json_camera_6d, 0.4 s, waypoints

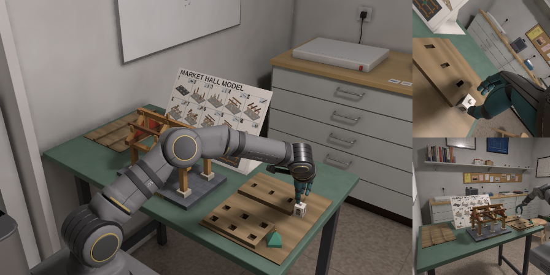R 278 170 1211, 0 88 47, 52 -40 75, 37, tips 13 14 105, 18 64 106, 4 64 106. Base. Camera 803, 0 -88 -48
{"arm": {"position": [0.278, 0.170, 1.211], "rotation": [-0.853, -0.245, 0.460, 0.521, -0.405, 0.751], "gripper": 0.037, "thumb": [0.013, 0.014, 0.105], "index": [0.018, 0.064, 0.106], "middle": [0.004, 0.064, 0.106]}, "base": [0.000, 0.000, 0.000]}

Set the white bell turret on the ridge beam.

{"arm": {"position": [0.277, 0.203, 1.230], "rotation": [-0.853, -0.245, 0.460, 0.521, -0.415, 0.746], "gripper": 0.037, "thumb": [0.013, 0.014, 0.105], "index": [0.018, 0.064, 0.106], "middle": [0.004, 0.064, 0.106]}, "base": [0.000, 0.000, 0.000]}
